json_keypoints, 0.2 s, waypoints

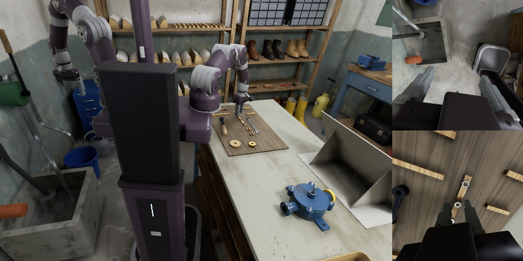R 521 -404 50, 0 0 -100, 73 -68 0, 29. L 239 499 263, 0 0 -100, 0 -100 0, 94. Base. Camera -704 -206 716, 82 6 -56, 8 -100 2
{"right": {"points": [520.9, -404.0, 169.7, 503.5, -387.8, 49.6, 538.9, -421.1, 49.8]}, "left": {"points": [239.4, 498.8, 382.5, 239.1, 441.6, 262.6, 239.2, 555.6, 262.4]}, "base": [0.0, 0.0, 0.000]}

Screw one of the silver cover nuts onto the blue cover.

{"right": {"points": [520.0, -405.3, 168.8, 502.6, -389.0, 48.7, 538.1, -422.3, 48.9]}, "left": {"points": [239.3, 498.7, 382.6, 239.1, 441.5, 262.7, 239.1, 555.5, 262.5]}, "base": [0.1, 0.0, 0.000]}
